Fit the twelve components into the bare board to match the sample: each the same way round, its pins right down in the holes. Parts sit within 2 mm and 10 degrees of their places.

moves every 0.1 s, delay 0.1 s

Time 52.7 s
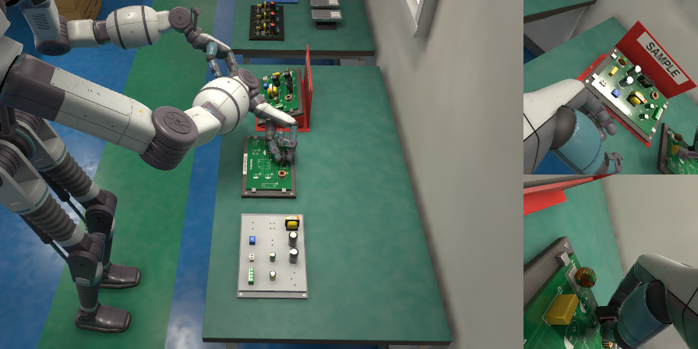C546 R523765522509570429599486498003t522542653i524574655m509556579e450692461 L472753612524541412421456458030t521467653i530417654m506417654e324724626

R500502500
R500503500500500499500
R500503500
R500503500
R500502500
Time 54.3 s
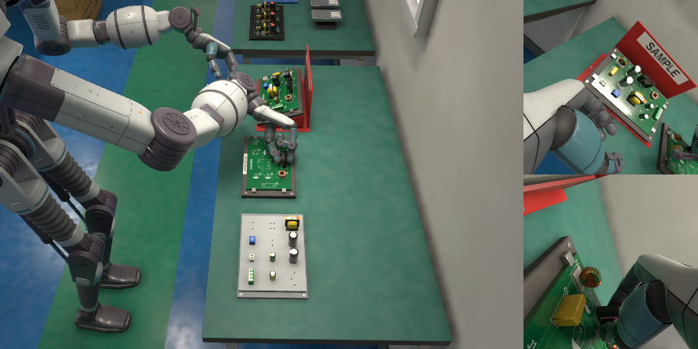C546 R523767522510569429599484498006t522539653i524577655m509556579e449693462 L472753612524541412421456458030t521467653i530417654m506417654e324724626

Rt500494500m500500505
Rt500497500m500501509
Ri499501500m500501506
Rm500500504
R500499500i500499499m500500503
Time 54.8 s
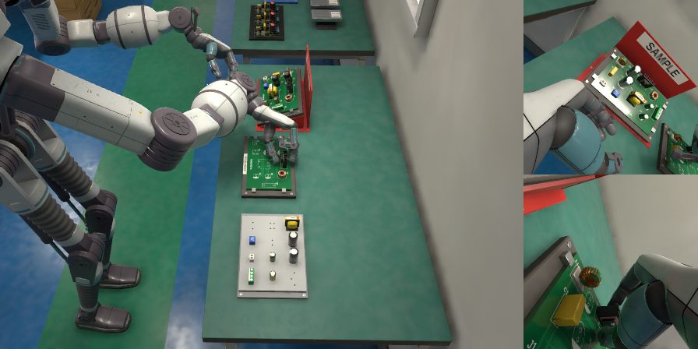C546 R523767522510569429599484498015t521534653i523583655m509556587e449693462 L472753612524541412421456458030t521467653i530417654m506417654e324724626

R500495500e504495500
R500490500m500500503
R500484499
R499482495m500500502
R497483486m500500502
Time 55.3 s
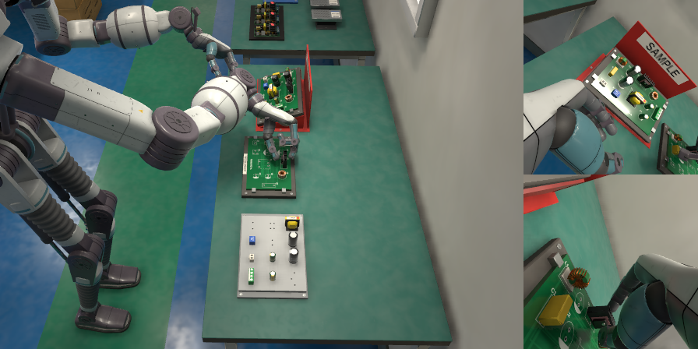C546 R523761521510569429599484498014t521534653i523582655m509555591e451690459 L472753612524541412421456458030t521467653i530417654m506417654e324724626

R495487477500500501500
R492493466499500502500m500499501e502495464
R491497457m500499501e499495457
R489500451500501502500e495497452
R489500449500501502500e493496450
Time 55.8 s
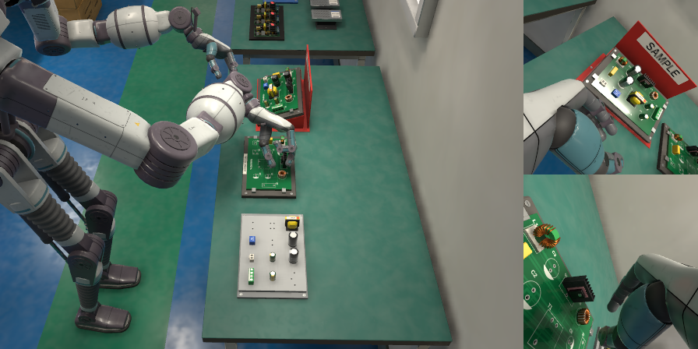C546 R518758503509570429599486499013t521534653i523582655m509554593e451688439 L472753612524541412421456458030t521467653i530417654m506417654e324724626

R489500448e491495450
R489501448500500502500e489495451
R489500449e487493453
R488500449e486492455
R488500449499501502500e484491456
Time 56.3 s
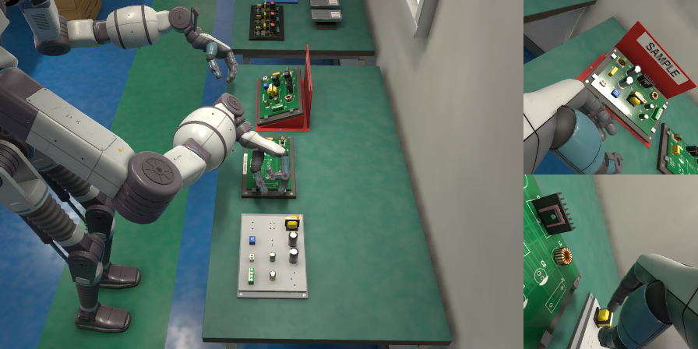C546 R512757476508570429599488499013t521534653i523582655m509554593e445684413 L472753612524541412421456458030t521467653i530417654m506417654e324724626

R488501449e483491456
R489500449500500502500e481489457
R489501449500500502500e479488457
R489499449e478487459
R488501449500500502500e477487461
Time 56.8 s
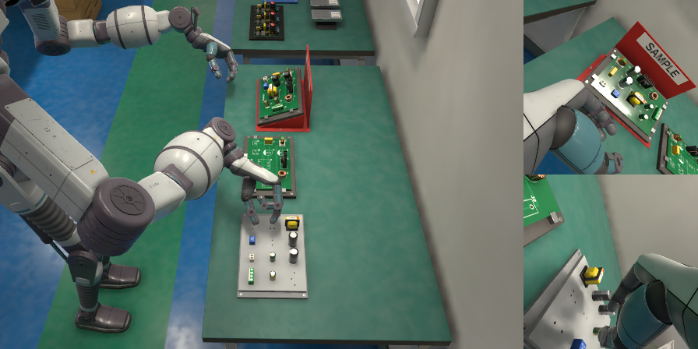C546 R506758449506570429600491499013t521534653i523582655m509554593e434679390 L472753612524541412421456458030t521467653i530417654m506417654e324724626

R488502449e475487462
R489504450500500502500e474487465
R489512454e476491472
R491516461500500501500e480495478
R493519472e486500487
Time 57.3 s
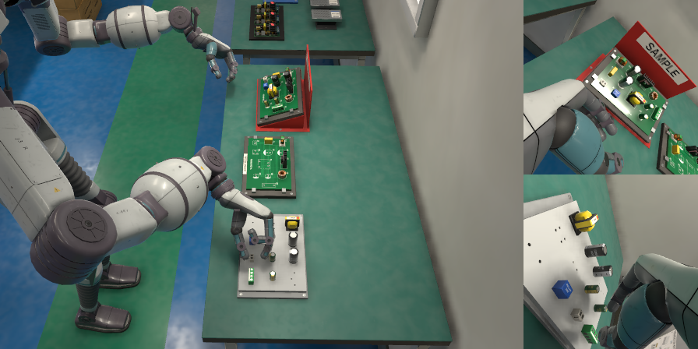C546 R500762424504570429600494499013t521534653i523582655m509554593e422673373 L472753612524541412421456458030t521467653i530417654m506417654e324724626

R496519482
R499514492
R499513497
R500507500
R500503500
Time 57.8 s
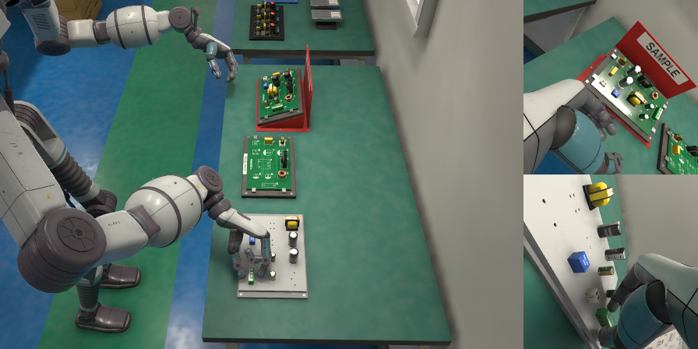C546 R499769420504570429600494499013t521534653i523582655m509554593e419675372 L472753612524541412421456458030t521467653i530417654m506417654e324724626

hold
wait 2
Rt500504500i500498500
Rt500505500i500496501
Rt500505500
Rt500505500i501495500
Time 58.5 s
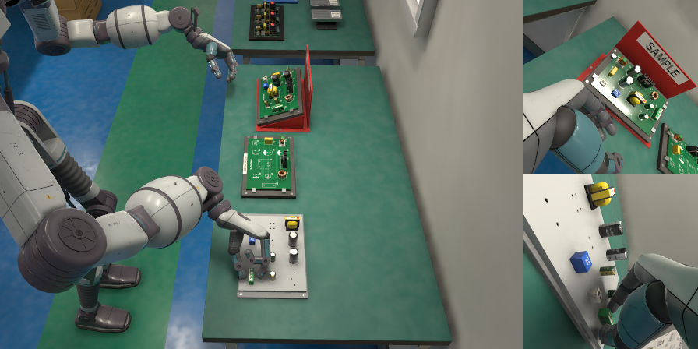C546 R499769420504570429600494499008t522539653i523579655m509554593e419675372 L472753612524541412421456458030t521467653i530417654m506417654e324724626

Rt500505500i501493500
Rt500505500i501493500
Rt500505500i501494500
Rt500502499i500497499
Rt500506498i501494498m500500498
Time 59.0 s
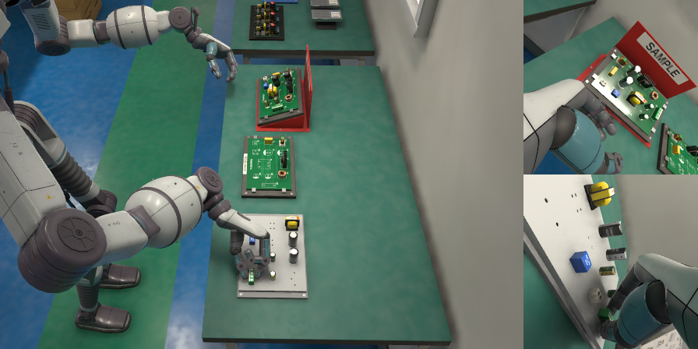C546 R499769420504570429600494499001t522542654i524573656m509554593e419675372 L472753612524541412421456458030t521467653i530417654m506417654e324724626

Rt500509497i501491497m500499496
R501498500t501509497
R500493500t501509497i501490497m500500496
R500486501m500500496
R500481502500499500500t501509498m500500496
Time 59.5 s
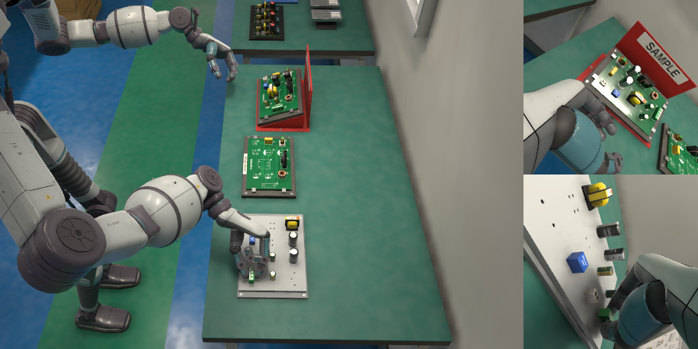C546 R499766420504570429600494499000t521543653i524572655m509554587e419674371 L472753612524541412421456458030t521467653i530417654m506417654e324724626

R501481507500496500500e501489496
R501486513500492501500m500500496e503490497
R502492521500488500500e503494499
R501498527500485500500e503497500
R502499531500483500500m500501497
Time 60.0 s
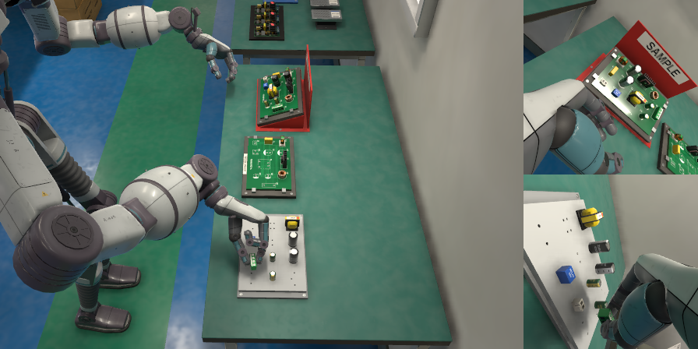C546 R500760428516570430599494516000t521543653i524572655m509554582e420670370 L472753612524541412421456458030t521467653i530417654m506417654e324724626

R502500533500481500500
R502500533501480500500
R503500533501480500500m500501498e503495500
R503500532501481500500e504493501
R503500532501481500500e504494501
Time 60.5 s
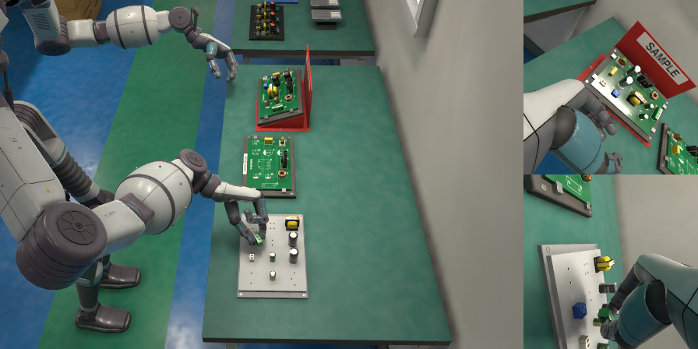C546 R503760446538570439587494548001t521543653i524572655m509556579e422669371 L472753612524541412421456458030t521467653i530417654m506417654e324724626

R503500532501480500500e504495500
R502501532500480500500e504495501
R503500531501480500500e505494501
R504499531501480500500e505493502
R503502530501480501500e506495503
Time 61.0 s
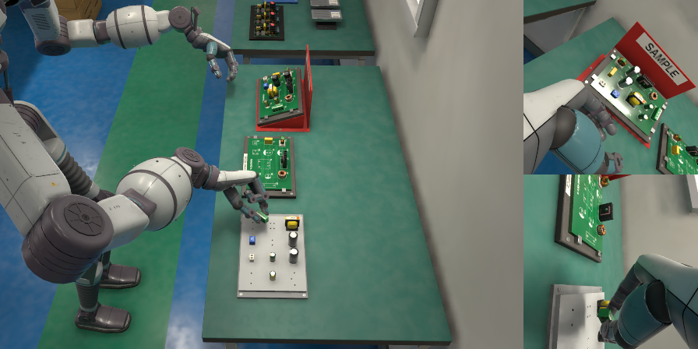C546 R505760464557570457565494576001t521543653i524572655m509556579e425666372 L471753612524541412421456458030t521467653i530417654m506417654e324724626

R504499531501481500500e507493504
R504501531501481501500e509494505
R504501531501480500500e510494506
R504501530500480500500
R505500530500480500500
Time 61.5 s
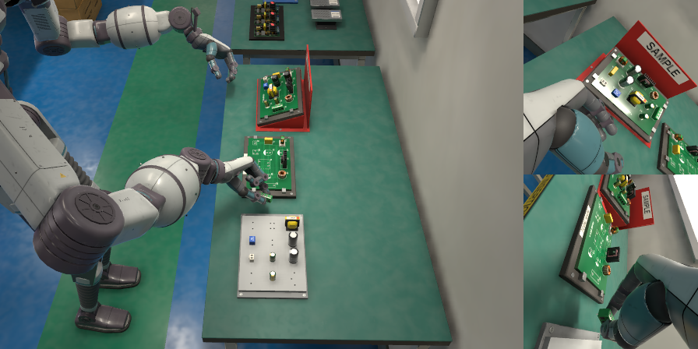C546 R507760481569570479535494594001t521543653i524572655m509556579e430663375 L472753612524541412421456458030t522467653i530417654m506417654e324724626

R506500530501481501500
R505502529501481501500t502509497i501491497
R504504526501483501500
R504508520500487501500
R503511512500492500500
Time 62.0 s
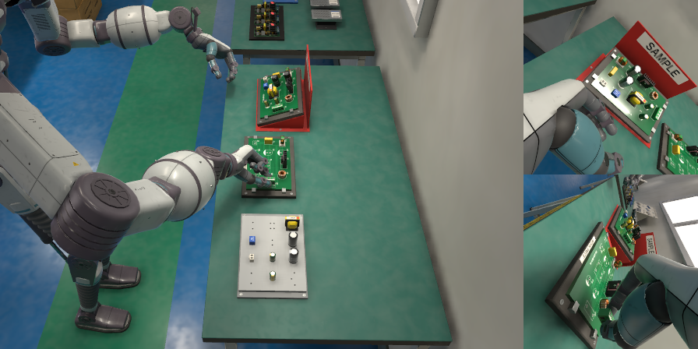C546 R510762496571570500505495600001t521543653i524572655m509556579e436662381 L472753612524541412421456458030t522467653i530417654m506417654e324724626

R501511507501496500500
R500509502501498500500
R500504500
R500502499
hold
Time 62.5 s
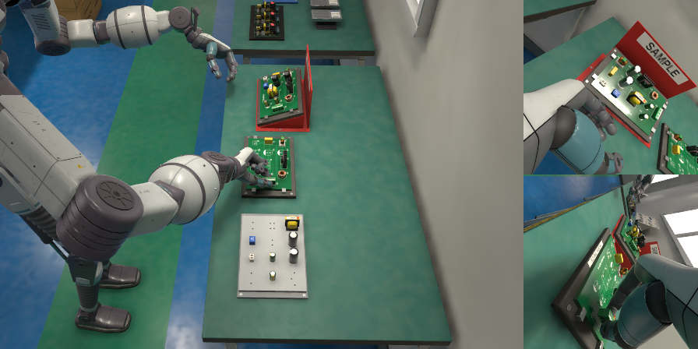C546 R510766498571570504501494600001t521543653i524572655m509556579e435665382 L472753612524541412421456458030t522467653i530417654m506417654e324724626

hold
hold
hold
R501501500502501500500
R501501500503501500500
R500503499503501500500
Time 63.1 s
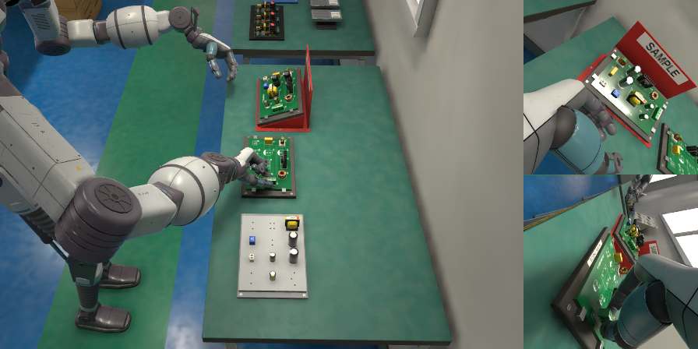C546 R510766498571570505502492600001t521543653i524572655m509556579e434668382 L472753612524541412421456458030t522467653i530417654m506417654e324724626

hold
R499503500
R500502501e501499502
R500503501e502499502
R501503500e500501501
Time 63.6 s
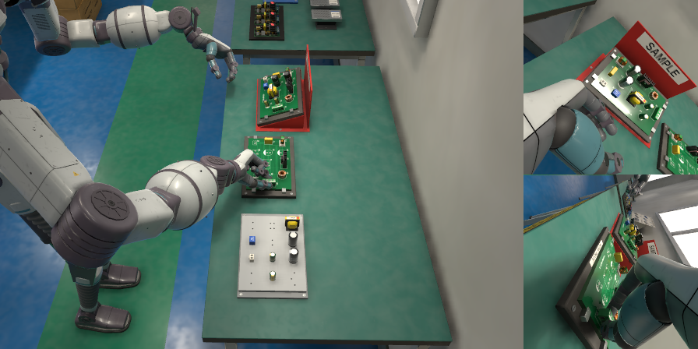C546 R511767498572570506502490599001t522543653i524572655m509556579e433669382 L472753612524541412421456458030t522467653i530417654m506417654e324724626

Re499503500
R500501500
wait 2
Rt502507498i501493498
Rt500502500i500498500
Rt500499500i500501500
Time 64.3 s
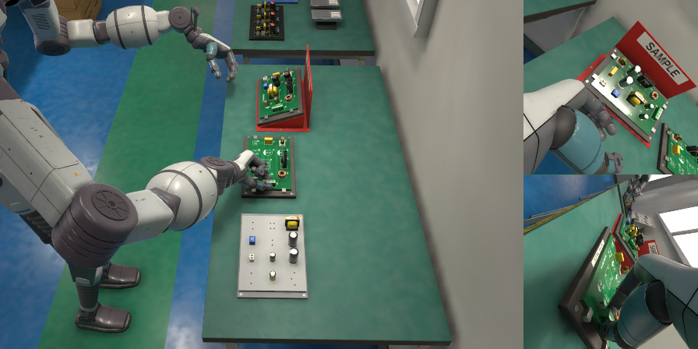C546 R510768498571570505502490599003t521542653i524573655m509556579e432670382 L472753612524541412421456458030t522467653i530417654m506417654e324724626

hold
Rt500499500i500501500
Ri500501500
R501500500t501497500i500503500
Rt501493499i499507499m500499503
Rt500492500i499508500m500500505
Rt500495500i499506500m500499510
hold
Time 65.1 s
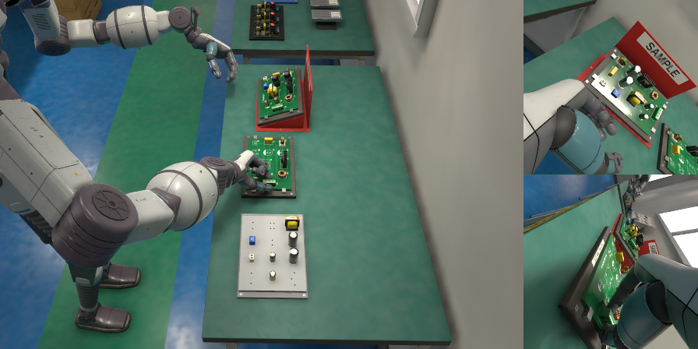C546 R511768498571570505502490599013t521535653i523581655m509555582e432670382 L472753612524541412421456458030t522467653i530417654m506417654e324724626

Rm499501505
R500499500m499500503
R500495500m500500503
R500491499m500500502
R499486497m500500502
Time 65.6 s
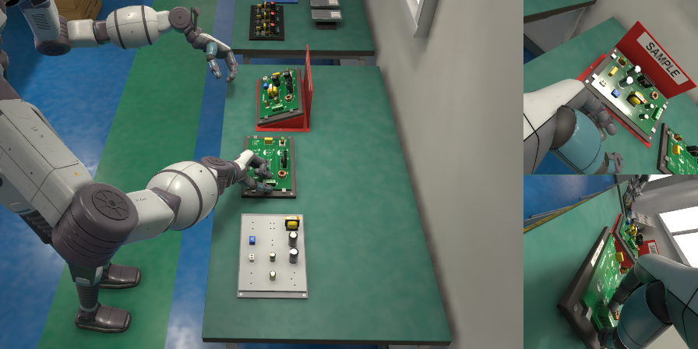C546 R511767498571570505502490599015t521534653i523583655m509555591e433668381 L472753612524541412421456458030t522467653i530417654m506417654e324724626

R497485493m500500502
R496487482499500499500
R494492470499500498500
R492497458499500497500
R490500451499499496500
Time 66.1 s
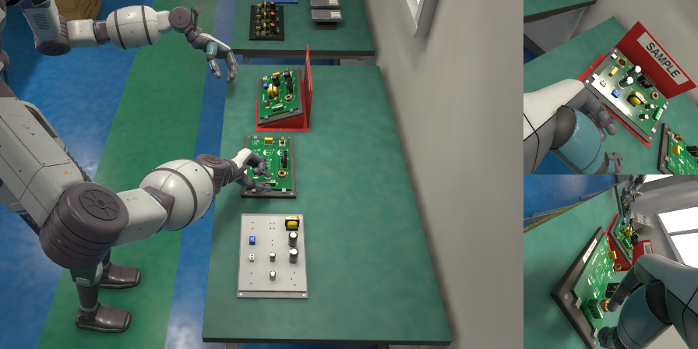C546 R509761488573568505502491600015t521534653i523583655m509555593e425664372 L472753612524541412421456458030t522467653i530417654m506417654e324724626

R490501446499499496500
R490501445499500496500e451506468
R490501446499500495500e448508471
R489502448499500495500e446512475
R491501455499500496500
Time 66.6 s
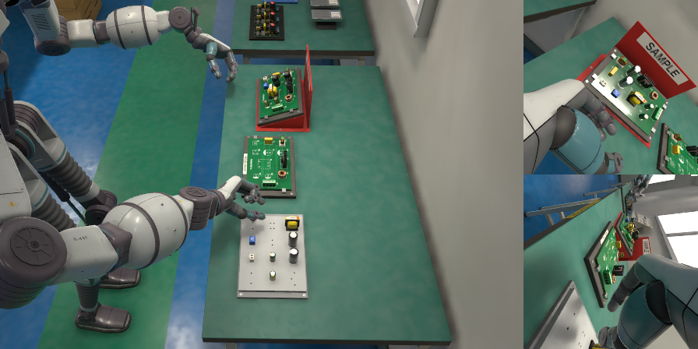C546 R503761460578563504500493600015t521534653i523583655m509555593e400667356 L472753612524541412421456458030t522467653i530417654m506417654e324724626

R493501464499500497500
R495500469500500497500
R494503470500500497500
R494506470499500498500
R495507471499500498500e469514499
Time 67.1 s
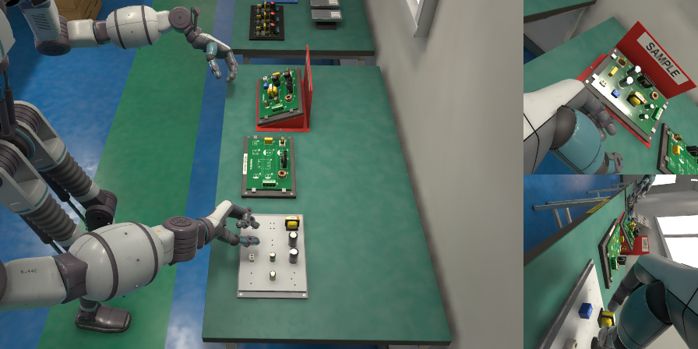C546 R499761442580559504500494600015t521534653i523583655m509555593e379675351 L472753612524541412421456458030t522467653i530417654m506417654e324724626

R496510477499500497500e475516502
R496516484e479520505
R498518492500501499500e487519507
R500513496
R500509499
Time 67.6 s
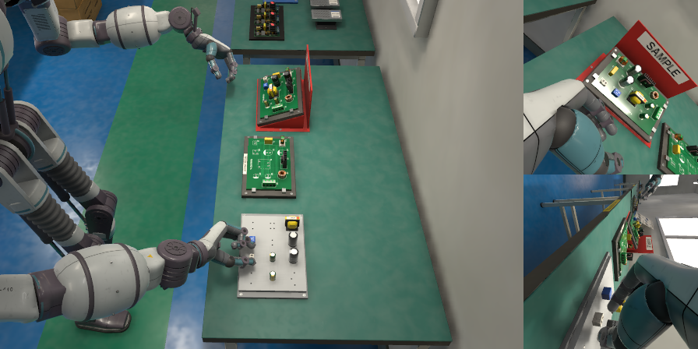C546 R498768432582557503499495600015t521534653i523583655m509555593e370684353 L472753612524541412421456458030t522467653i530417654m506417654e324724626

R499507501
hold
hold
hold
Rt500502500i500496500
Rt500505500i501494500
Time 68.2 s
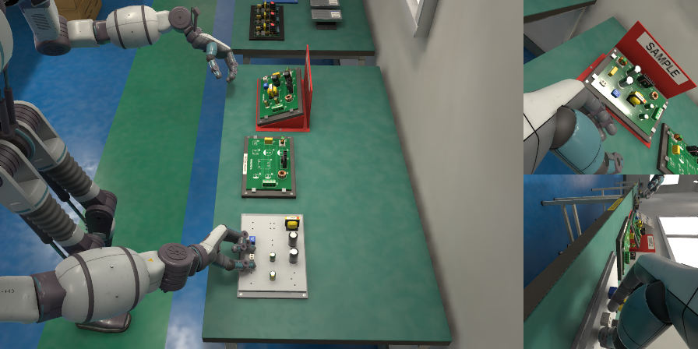C546 R498770432582557503500495600014t521534653i523582655m509555593e369685354 L472753612524541412421456458030t522467653i530417654m506417654e324724626

Ri501494500
Rt500504500i501493500
Rt500504500i501494500
Ri501494500
Rt500501500i500497499
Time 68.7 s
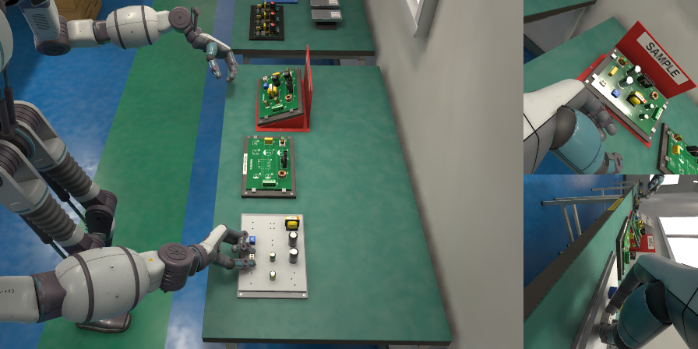C546 R498770432582557503500495600005t522539653i524574656m509555593e370685354 L472753612524541412421456458030t522467653i530417654m506417654e324724626

Rt500505499i500494498m500500498
Rt501508498i501492497m500499496
hold
R500499500t501510497i501491497m500500496
R500495500m500500496
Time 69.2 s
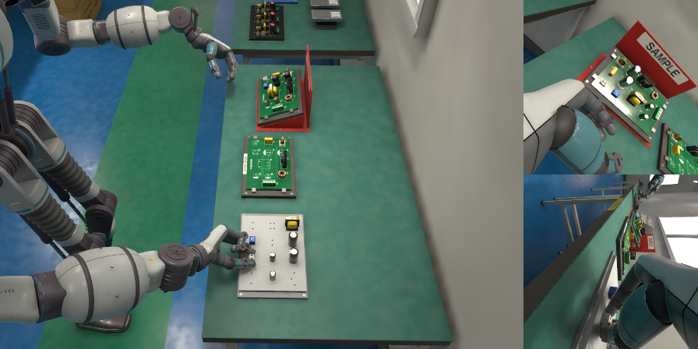C546 R498770432582557503500495600004t521539653i524573655m509554589e370685354 L472753612524541412421456458030t522467653i530417654m506417654e324724626

R500490500m500500496
R500485502t501508498m500500496
R500483508
R501485517m500500496
R501490528
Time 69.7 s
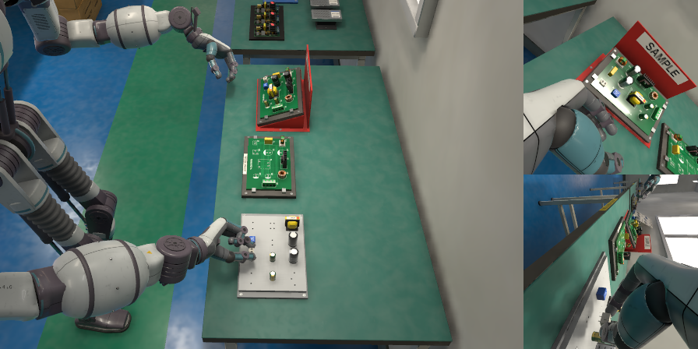C546 R498763436582557503500495600004t521539653i524573655m509554583e373678351 L472753612524541412421456458030t522467653i530417654m506417654e324724626

R501496539t501509498m500500496
R500499547
R500500550
R500499552m500501499
R500500553
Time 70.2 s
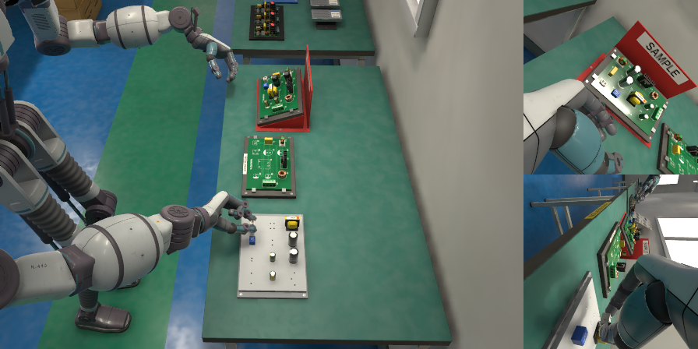C546 R498762460582557503500495600004t521539653i524573655m509555579e392675356 L472753612524541412421456458030t522467653i530417654m506417654e324724626

R500500553e543501520
R500500553e541503523
R501499553e538506526
R501498553e535508529
R499501553e534511531
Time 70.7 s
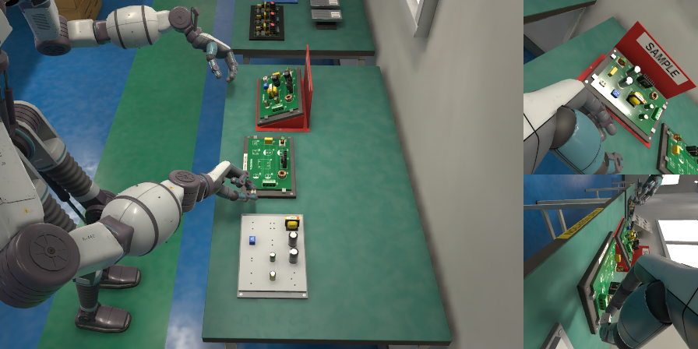C546 R499762488582557503500495600004t521539653i524573655m509555579e412678369 L472753612524541412421456458030t522467653i530417654m506417654e324724626

R500500553e533512533
R500500553e531512535
R501499553e529512537
R500500553e528512539
R499501553e526513540
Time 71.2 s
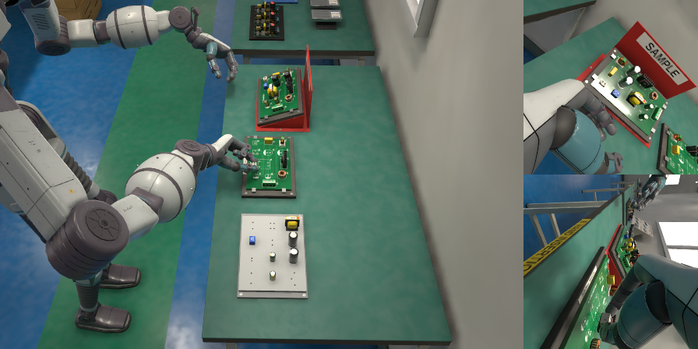C546 R499762516582557503500495600004t521539653i524573655m509555579e428685388 L472753612524541412421456458030t522467653i530417654m506417654e324724626

R500499553e524512541
R501500551e521511541
R501501547e517511539
R500505537e512511532
R499508526e506510524
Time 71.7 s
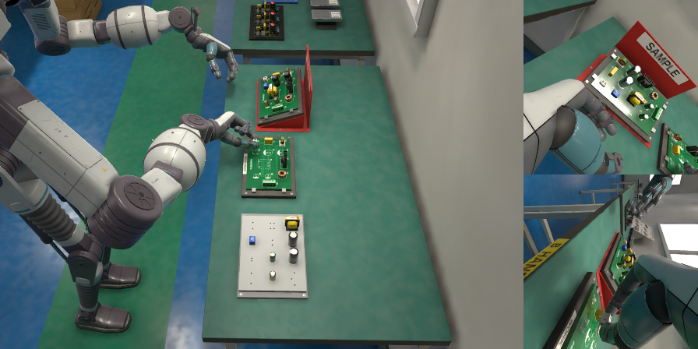C546 R499763541582557502500495600004t521539653i524573655m509555579e438691408 L472753612524541412421456458030t522467653i530417654m506417654e324724626

R499509514
R500506506
R500506501
R500503500
hold
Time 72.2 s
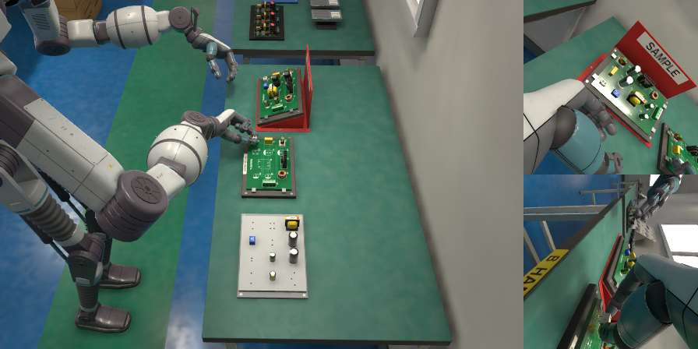C546 R499766545582557503500495600004t521539653i524573655m509555579e438694412 L472753612524541412421456458030t522467653i530417654m506417654e324724626

hold
hold
R500501500501500500500
R500502500
R500502500501499500500
R500501500
